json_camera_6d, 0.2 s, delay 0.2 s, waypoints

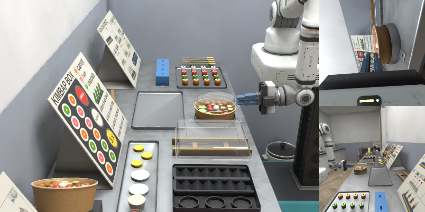R 288 -21 1504, -100 9 2, 9 92 38, 9. Base. Camera 664, 0 -92 -40
{"arm": {"position": [0.288, -0.021, 1.504], "rotation": [-0.015, -0.385, 0.923, 0.091, 0.919, 0.384], "gripper": 0.009}, "base": [0.000, 0.000, 0.000]}

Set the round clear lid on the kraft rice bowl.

{"arm": {"position": [0.287, -0.010, 1.511], "rotation": [-0.015, -0.385, 0.923, 0.091, 0.918, 0.385], "gripper": 0.000}, "base": [0.000, 0.000, 0.000]}
